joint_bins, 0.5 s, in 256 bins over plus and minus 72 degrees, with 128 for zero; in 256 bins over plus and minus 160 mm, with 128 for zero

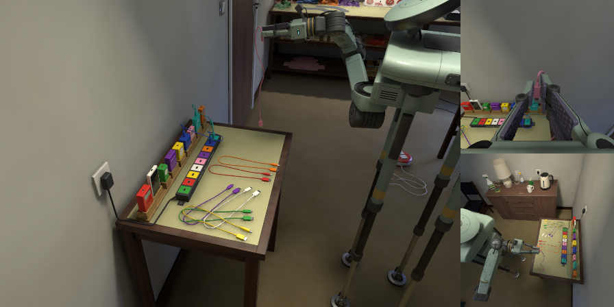R joints 70 105 -30 131 75 -81 -119, 638 37 489, 96 19 -20, 19 -98 -1, 12. Torso joints 604. Base. Camera 200 1275 872, 35 -73 -58, -90 -43 0

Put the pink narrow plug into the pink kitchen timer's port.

126 131 132 127 137 125 128 0 128 128 128 128
